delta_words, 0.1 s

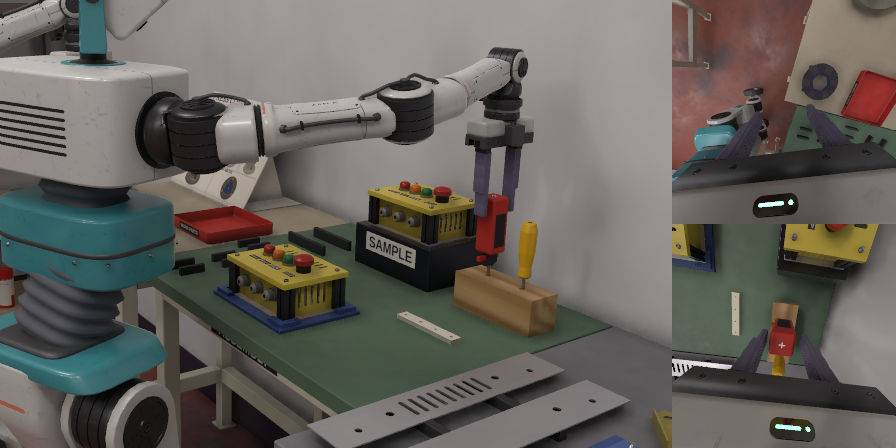R 306 393 1532, 1 100 1, 81 -1 59, 60. L -509 319 1756, 0 100 0, 50 0 87, 84. Base. Camera 598, 1 27 96, 100 -3 0

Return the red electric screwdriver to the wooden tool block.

R left 7 up 44 B500500500
